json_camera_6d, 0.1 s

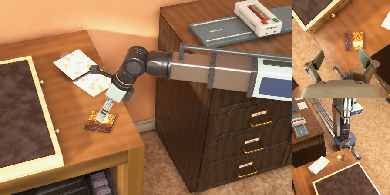R -137 40 1434, -47 64 61, 24 -58 78, 96. Base. Camera 1087, 2 -76 -65
{"arm": {"position": [-0.137, 0.040, 1.434], "rotation": [-0.851, -0.511, -0.120, 0.236, -0.577, 0.782], "gripper": 0.096}, "base": [0.000, 0.000, 0.000]}

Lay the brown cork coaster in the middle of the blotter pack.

{"arm": {"position": [-0.148, 0.041, 1.499], "rotation": [-0.865, -0.470, -0.176, 0.192, -0.635, 0.749], "gripper": 0.096}, "base": [0.000, 0.000, 0.000]}
